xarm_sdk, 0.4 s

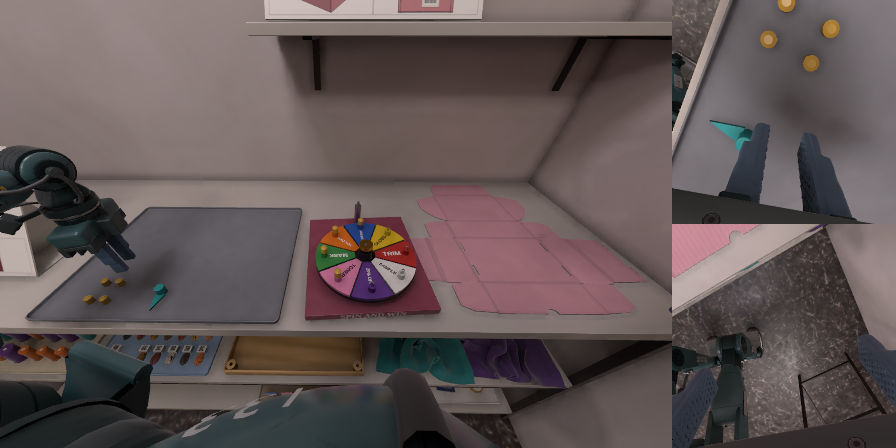R 352 -398 1052, 0 0 -100, 0 -100 0, 110. L 289 537 939, 0 -1 -100, 87 50 0, 24. Base. Head 16 40. Camera 111 23 1300, 74 21 -64, 27 -96 0
right.set_servo_cartesian([352.3, -397.9, 1052.1, -180.0, 0.0, 0.0])
right.set_gripper_position(850)
left.set_servo_cartesian([289.2, 537.0, 938.9, -179.8, 0.3, 120.0])
left.set_gripper_position(185)
base.move(0.0, 0.0, 0.0)
head.move(15.8, 40.0)

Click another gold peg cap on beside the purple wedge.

right.set_servo_cartesian([352.6, -398.0, 1051.6, -180.0, 0.0, 0.0])
left.set_servo_cartesian([277.5, 587.9, 913.9, -180.1, 0.2, 105.0])
base.move(-0.1, 0.1, 0.0)
